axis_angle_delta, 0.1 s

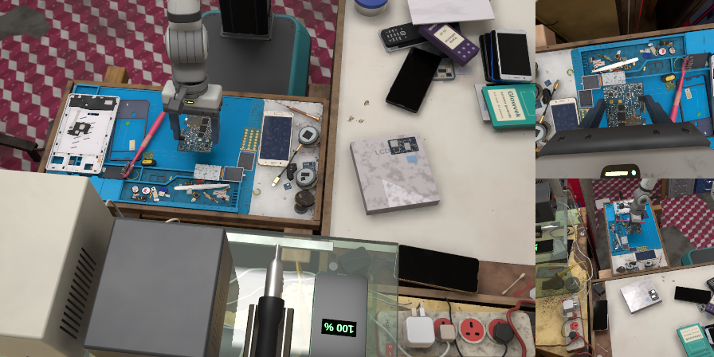R 662 29 74, 28 -1 -96, -3 -100 0, 71. Camera 1295 282 1115, -46 -8 -88, -11 99 -3

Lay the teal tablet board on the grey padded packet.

position: 0.4 5.1 1.3; rotation: 0.24 0.12 0.96 1.8; gripper: 6.8
